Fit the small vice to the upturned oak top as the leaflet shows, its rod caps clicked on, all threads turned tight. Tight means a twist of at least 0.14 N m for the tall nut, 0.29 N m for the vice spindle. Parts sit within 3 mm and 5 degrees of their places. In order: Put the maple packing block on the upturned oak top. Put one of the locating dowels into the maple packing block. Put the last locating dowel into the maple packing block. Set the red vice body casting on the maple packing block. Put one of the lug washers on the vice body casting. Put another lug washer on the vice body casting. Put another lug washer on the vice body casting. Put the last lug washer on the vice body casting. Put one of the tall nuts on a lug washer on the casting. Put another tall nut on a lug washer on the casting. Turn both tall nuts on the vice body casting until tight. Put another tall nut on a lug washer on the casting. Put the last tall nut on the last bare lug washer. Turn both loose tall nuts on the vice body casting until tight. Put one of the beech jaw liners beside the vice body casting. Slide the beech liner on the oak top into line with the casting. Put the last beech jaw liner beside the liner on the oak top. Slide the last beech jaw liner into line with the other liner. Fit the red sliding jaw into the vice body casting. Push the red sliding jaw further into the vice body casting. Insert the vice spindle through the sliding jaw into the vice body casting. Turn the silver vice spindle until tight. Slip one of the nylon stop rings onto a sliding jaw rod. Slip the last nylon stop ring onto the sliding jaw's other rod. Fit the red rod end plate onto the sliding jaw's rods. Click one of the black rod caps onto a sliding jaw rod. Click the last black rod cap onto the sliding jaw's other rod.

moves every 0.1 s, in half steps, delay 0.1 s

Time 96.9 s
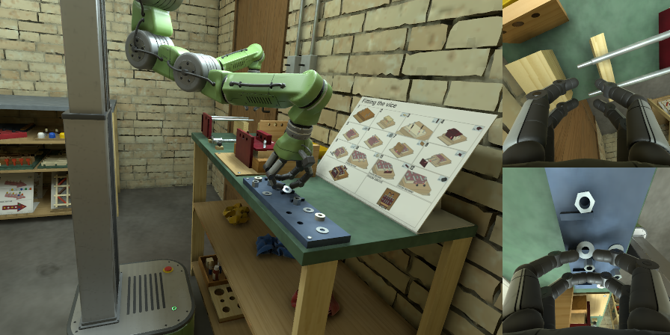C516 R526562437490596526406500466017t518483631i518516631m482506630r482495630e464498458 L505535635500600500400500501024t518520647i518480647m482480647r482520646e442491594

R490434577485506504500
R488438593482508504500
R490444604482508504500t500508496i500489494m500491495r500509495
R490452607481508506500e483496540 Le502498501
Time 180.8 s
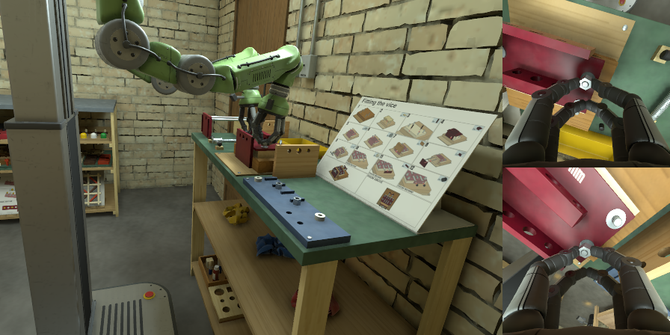C516 R514546490480598499587518454011t518485647i518512645m482505643r482495643e462499451 L506546535511599488445516582011t518512646i518485648m482494643r482505643e426507529

R497498500i500480492 Lm500513494r500487494
Lt500486495i500526487
Rt500518491i500481492m500487493r500513493
Rt500514494i500486494m500490495r500510495 Lt500490496i500520491m500510495r500490495
R498498499503494500500t500505499i500495499m500497499r500504499 L497498498499494502500t500496498i500507497m500503498r500497498
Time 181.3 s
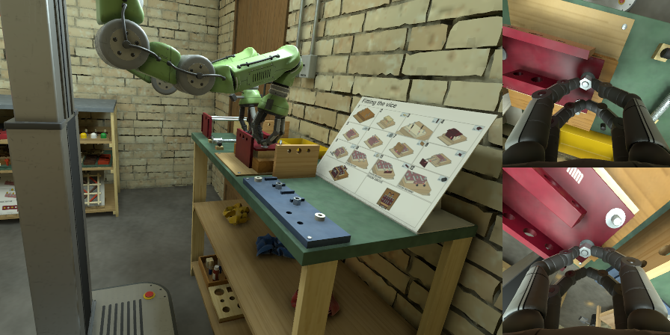C516 R514546490480598500587518454011t518485647i518512645m482505643r482495643e462499451 L506546535511599487446516582012t518513646i518485648m482494643r482505643e426507529

R498496499504482501500t500499500i500500501m500501500r500499500e504486501 L496498499498484503500t500500499i500499500m500499500r500501500e504500501
R504494498509446502500t500499500i500501500m500501500r500499500 L490496503494448511500t500501500i500499500m500499500r500501500
R511494498512410501500t500498500i500501500m500501500r500498500 L488494506493410520500t500501500i500498500m500498500r500502500
R513496500517390498500t500498500i500501499m500502500r500498500 L487496508496390529500t500502500i500498500m500498500r500502500
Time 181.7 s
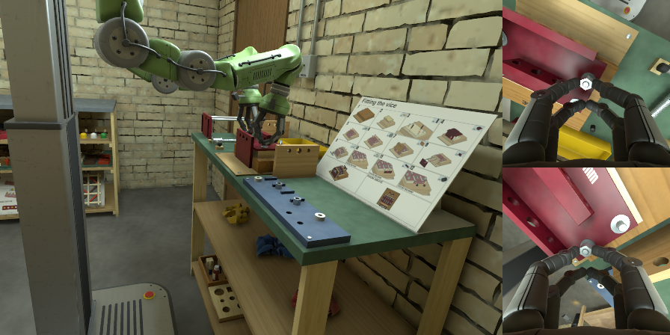C516 R516546490480598498597520489017t518483647i518516646m482507644r482493644e463495452 L504546536508599488419513557016t518515646i518483648m482492644r482507644e426504529

R513498502525388494500t500496499i500502499m500503500r500497500 L486498505500388537500t500503499i500496499m500497500r500503500
R512502504530388487500r500497500e485500486 L484498501506388539500i500496499m500497500r500503500e523468502
R512500504533388482500t500498500m500502500 L484496498510388537500m500496500r500504500
R508498506532388477500i500501500m500505501r500494501 L485496494513388532500t500500501i500499500m500494502r500506502
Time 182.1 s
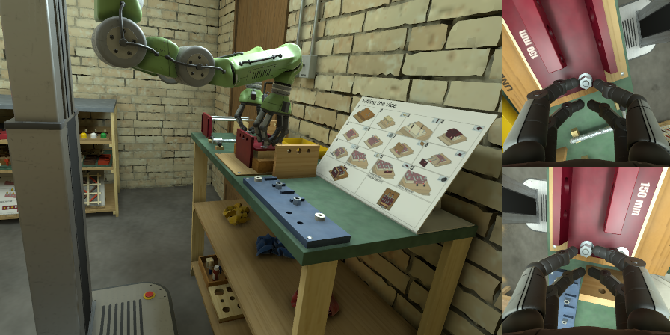C516 R519546491488599504574506568022t518480647i518518645m482510644r482490644e460495450 L501546536490599490403488479023t518518645i518479647m482489643r482510644e432496530

R504498508529390472500t500501500i500501501m500507502r500493502 L484494491515388526500t500500501i500501500m500494503r500507503
R500502513522388474500m500507502r500493502 L486500489512386517500t500501501m500494503r500506503
R499504514512396477500i500501501m500505502 L486506489510394510500r500504501
R500504510506434485500m500503501r500497501 L492506494506432505500r500503500
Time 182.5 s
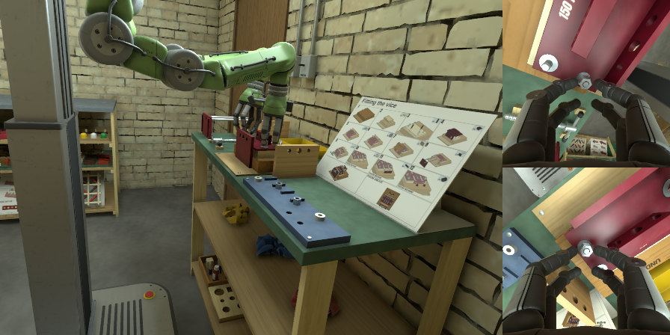C516 R520546494498599515511485598022t518480647i518519646m482516645r482483646e456497447 L498546534484598488443481420023t518518646i518480647m482483646r482517646e433489529

R499502504m500502501 L497502498m500498500r500502500
R498500499501496498500
hold
L498498499500500500500
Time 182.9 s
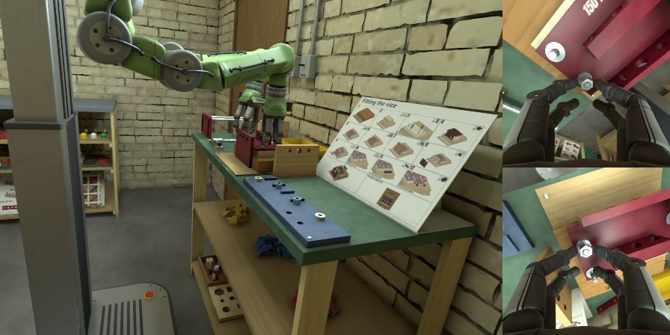C516 R521547495500599517490483598023t518481647i518519646m482519647r482481646e455498446 L498546534485598487460482410023t518519647i518480647m482481646r482519646e431488529

L496498499
hold
hold
R498500499500502500500t500503500i500497500m500497500r500502500 L500498500500502500500t501497500i500504499m500503500r500498500
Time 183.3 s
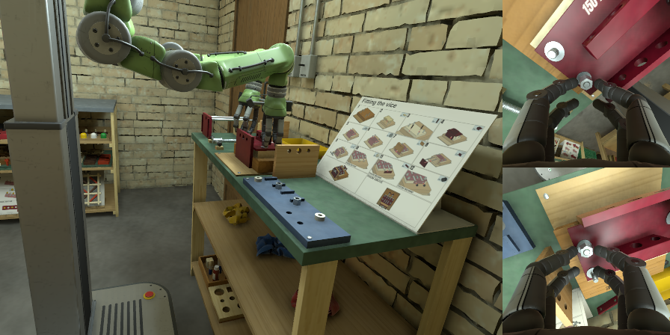C516 R521547495500599517490483598023t518481647i518519646m482519647r482481646e454498446 L498546534485598487461482410023t518519647i518480647m482481646r482519646e431488529

R498500499499504502500t500505500i500495500m500495500r500504500 L500500500500504500500t501495500i500506499m500505500r500496500
R498498499499508502500t500505500m500495500 L498500499498508499500i500506500
R498498499500510503500t500505500i500495500m500495500r500504500 L497498500498510499500t500495500i500505500m500505500r500495500
R497500498500512503500t501500500i500499500m500496500r500504500 L499498502498512499500t499500500i500499500m500505500r500496500
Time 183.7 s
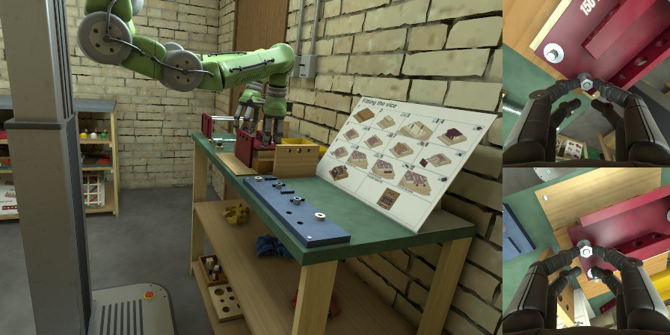C516 R521547495499599516495484598016t518484647i518516647m482514647r482485646e455498446 L498546534485598487457481412016t519515647i518484647m482485647r482516646e431488529

R498500496499522504500t500502499i500498499m500499499r500501500 L500500503498522499500t500496498i500507497m500505498r500495498
R496500492493554512500t500511495i500485494m500487494r500512495e508496503 L504500505495554496500t500487494i500520491m500517492r500483492
R497502488487588520500t500520491i500474487m500477487r500523488e516488509 L508500509492588491500t500479489i500531484m500526485r500474485
R494500488479604524500t500522489i500469483m500474485r500526485e525488516 L511500508488604483500t500479490i500531484r500477487e510514500
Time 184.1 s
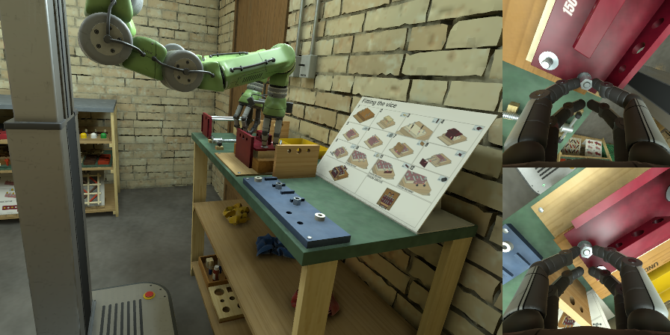C516 R520547493497599514524487596013t518486646i518515646m482507644r482491644e455498447 L499547535483598489433480429013t519514646i518485646m482494643r482506643e433489530

R491498488474606525500t500521490i500472485m500481489r500519489 L511500506486608475500t500479490
R490496490469606522500i500473486m500482490r500518490 L510500503487608468500i500529485m500519489r500481490
R487494490467608518500t501520491i500474488m500482491r500518491 L510498500490608463500t500480490m500518490r500482490
R485494494470608513500i500475488m500483491 L511496496494608461500t500481491i500528486r500482491
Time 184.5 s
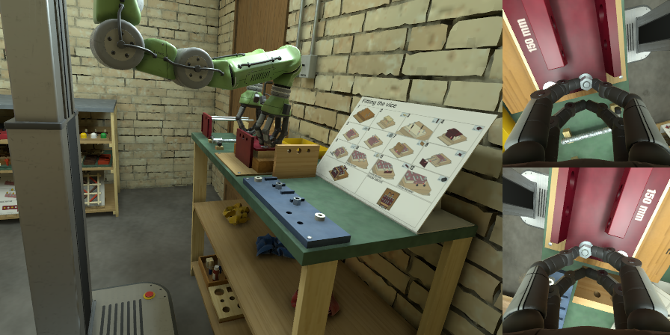C516 R518547491485599499590514542011t518485647i518512645m482504642r482494643e462495451 L502547537496599490400497509011t519512646i518485647m482495643r482505643e429497530

R482494497477608508500i500476489r500517491 L510496493499608462500m500517491r500483492
R481494498482608504500t500520490i500478490m500484491r500516491 L510494490503608470500t500483492
R482494501487600500500t500519490i500480491m500485492r500515492 L510494487507600478500t500484493r500484492
R487496500493564500500t500518491i500481492m500486493r500514493e495508496 L506496489505566486500t500485493i500528485m500516491
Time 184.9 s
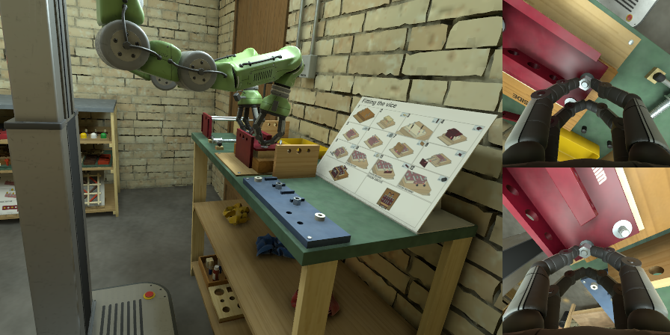C516 R515547490480598499592518465011t518485647i518512645m482504643r482494643e462498451 L505547535510599488436515575011t519512645i518485647m482495643r482505643e425504529

R493496500497524500500m500487494 Lt500485494i500527486m500515492r500485492
Rt500518492i500482493r500513494 Lt500486494r500486492
Li500526487m500514493r500486493
R497496500502498501500t500513494i500486495m500490495r500510495 Lt500490496i500520491m500511495r500490495
R498496499502496501500t500505498i500495498m500497498r500504498 L497496498497496500500t500496499i500507498m500504499r500496499
